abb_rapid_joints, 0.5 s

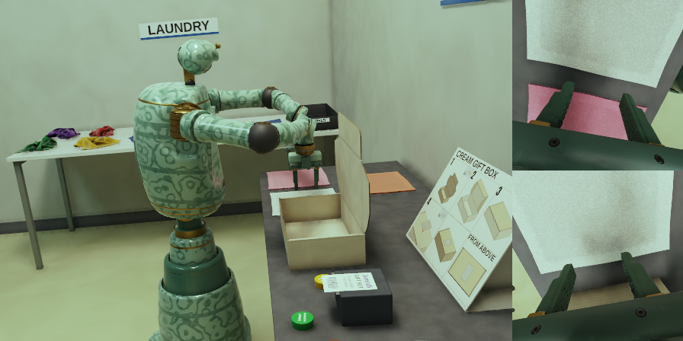R joints 91 44 -93 109 116 -103 8, 451 -192 92, -1 -1 -100, 100 -2 -1, 59. L joints 95 15 -96 94 120 -101 20, 451 15 105, -1 0 -100, -100 1 1, 59. Torso joints 338. Base. Camera 269 -1857 638, 1 96 -27, 100 -3 -8
T_ROB_R: MoveAbsJ [91.1,44.0,-93.2,108.8,116.2,-102.9,8.2], vmax, fine, tool0;
T_ROB_R: g_MoveTo 59.0;
T_ROB_L: MoveAbsJ [95.3,14.5,-96.0,94.0,119.8,-100.9,20.0], vmax, fine, tool0;
T_ROB_L: g_MoveTo 59.0;
Set_torso [337.8];
Set_base [0.0,0.0,0.0];

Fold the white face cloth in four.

T_ROB_R: MoveAbsJ [82.8,43.1,-93.4,105.0,106.1,-96.5,3.5], vmax, fine, tool0;
T_ROB_R: g_MoveTo 47.9;
T_ROB_L: MoveAbsJ [86.6,8.6,-98.0,85.2,110.0,-95.6,16.3], vmax, fine, tool0;
T_ROB_L: g_MoveTo 47.9;
Set_base [0.0,-0.1,0.0];
